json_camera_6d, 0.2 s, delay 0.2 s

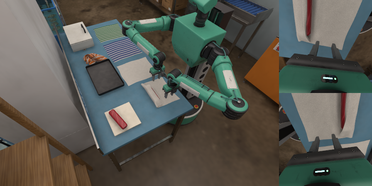R 135 -119 1217, -1 61 79, -88 37 -30, 43. L 218 16 1117, -2 60 80, 89 -36 29, 44. Base. Camera 967, -1 -60 -80
{"right": {"position": [0.135, -0.119, 1.217], "rotation": [0.473, 0.704, -0.530, -0.881, 0.370, -0.295], "gripper": 0.043}, "left": {"position": [0.218, 0.016, 1.117], "rotation": [-0.464, -0.711, 0.528, 0.886, -0.362, 0.291], "gripper": 0.044}, "base": [0.000, 0.000, 0.000]}

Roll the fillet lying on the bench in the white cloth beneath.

{"right": {"position": [0.161, -0.123, 1.232], "rotation": [0.474, 0.705, -0.527, -0.880, 0.384, -0.279], "gripper": 0.043}, "left": {"position": [0.244, 0.012, 1.131], "rotation": [-0.464, -0.709, 0.531, 0.886, -0.379, 0.269], "gripper": 0.044}, "base": [0.000, 0.000, 0.000]}
